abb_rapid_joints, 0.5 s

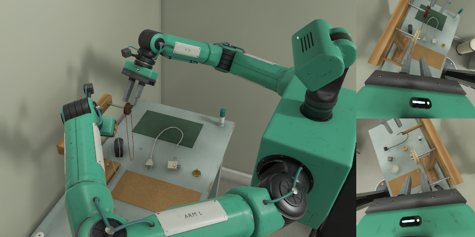R joints 81 24 -61 93 -87 81 -17, 623 18 1189, 8 59 -80, 99 -12 1, 24. L joints 117 56 -108 106 -60 57 -26, 601 196 1186, 21 -55 -81, -93 -36 1, 24. Torso joints 688. Base. Camera 60 791 1882, 34 -70 -63, -89 -46 3
T_ROB_R: MoveAbsJ [81.0,24.5,-60.5,92.8,-87.1,80.6,-17.1], vmax, fine, tool0;
T_ROB_R: g_MoveTo 24.0;
T_ROB_L: MoveAbsJ [116.9,55.7,-108.4,105.8,-59.7,56.7,-25.8], vmax, fine, tool0;
T_ROB_L: g_MoveTo 24.0;
Set_torso [688.0];
Set_base [0.0,0.0,0.0];

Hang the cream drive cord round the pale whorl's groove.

T_ROB_R: MoveAbsJ [79.3,30.9,-54.2,99.7,-82.0,78.3,-16.5], vmax, fine, tool0;
T_ROB_L: MoveAbsJ [120.2,64.0,-105.8,110.5,-54.8,56.5,-28.1], vmax, fine, tool0;
